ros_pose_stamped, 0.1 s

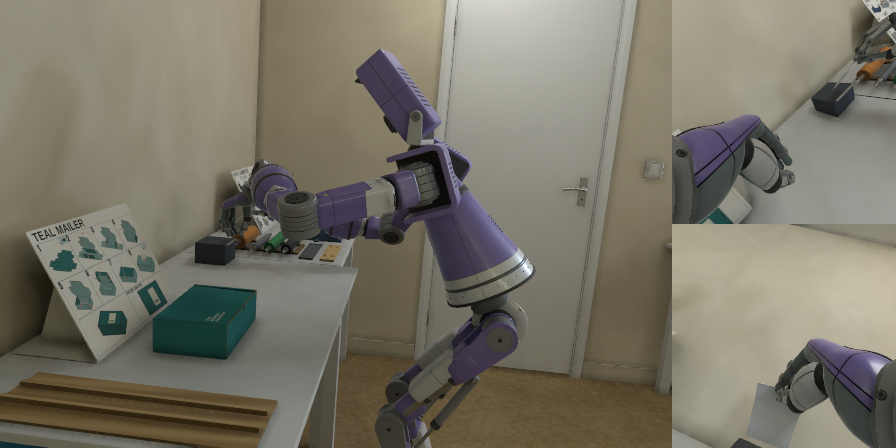R 695 -198 969, 78 48 -41, 44 6 90, 0, tips 15 44 123, 21 53 125, 4 53 125, -12 50 120. L 597 103 961, 5 -11 -99, -98 20 -7, 7, tips 15 -36 124, 21 -58 126, 4 -58 126, -12 -59 122. Base. Camera -126 1619 1314, 27 -95 -19, -96 -28 6
right_pose: {position: {x: 0.6954, y: -0.1983, z: 0.9693}, orientation: {x: 0.474, y: 0.693, z: 0.496, w: 0.220}}
right_gripper: {position: 0.0000}
right_thumb: {thumb_x: 0.0154, thumb_y: 0.0436, thumb_z: 0.1225}
right_index: {index_x: 0.0211, index_y: 0.0525, index_z: 0.1251}
right_middle: {middle_x: 0.0035, middle_y: 0.0533, middle_z: 0.1249}
right_ring: {ring_x: -0.0119, ring_y: 0.0500, ring_z: 0.1201}
left_pose: {position: {x: 0.5973, y: 0.1035, z: 0.9606}, orientation: {x: 0.630, y: -0.774, z: 0.060, w: 0.016}}
left_gripper: {position: 0.0075}
left_thumb: {thumb_x: 0.0153, thumb_y: -0.0356, thumb_z: 0.1242}
left_index: {index_x: 0.0208, index_y: -0.0581, index_z: 0.1256}
left_middle: {middle_x: 0.0044, middle_y: -0.0581, middle_z: 0.1257}
left_ring: {ring_x: -0.0123, ring_y: -0.0587, ring_z: 0.1218}
base: {forward: 0.0000, left: 0.0000, turn_left: 0.000}

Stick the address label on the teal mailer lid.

right_pose: {position: {x: 0.6929, y: -0.1980, z: 0.9773}, orientation: {x: 0.471, y: 0.693, z: 0.499, w: 0.220}}
right_thumb: {thumb_x: 0.0184, thumb_y: 0.0716, thumb_z: 0.1075}
right_index: {index_x: 0.0191, index_y: 0.0295, index_z: 0.1131}
right_middle: {middle_x: 0.0046, middle_y: 0.0423, middle_z: 0.1188}
right_ring: {ring_x: -0.0119, ring_y: 0.0489, ring_z: 0.1193}
left_pose: {position: {x: 0.5974, y: 0.1035, z: 0.9604}, orientation: {x: 0.630, y: -0.774, z: 0.059, w: 0.017}}
left_gripper: {position: 0.0076}
left_thumb: {thumb_x: 0.0154, thumb_y: -0.0354, thumb_z: 0.1243}
left_index: {index_x: 0.0207, index_y: -0.0578, index_z: 0.1258}
left_middle: {middle_x: 0.0044, middle_y: -0.0582, middle_z: 0.1258}
left_ring: {ring_x: -0.0123, ring_y: -0.0592, ring_z: 0.1218}
base: {forward: 0.0000, left: 0.0002, turn_left: 0.000}
